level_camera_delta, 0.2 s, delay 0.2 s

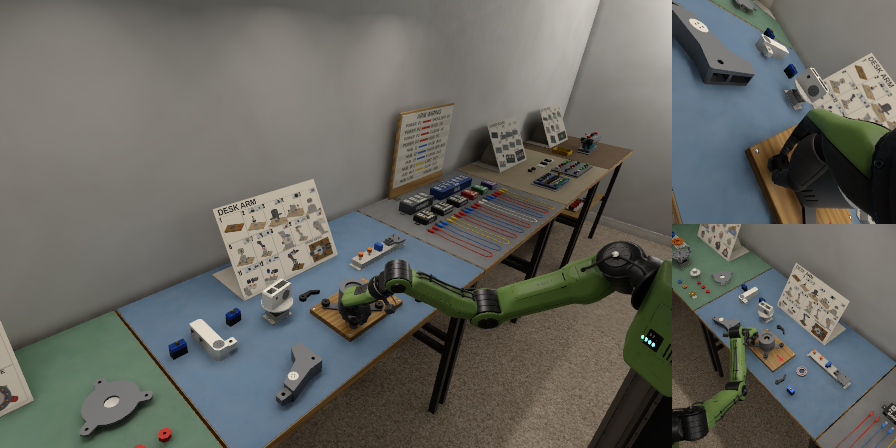R 100 784 913, 6 98 20, -97 0 26, 13, tips 15 27 124, 15 66 126, 6 45 70, -10 41 63. Base. Camera 826, 3 46 89, 100 -6 0

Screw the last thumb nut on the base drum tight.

R500500500500500500499t485502500i514497500m500500500r500500500 B500500500
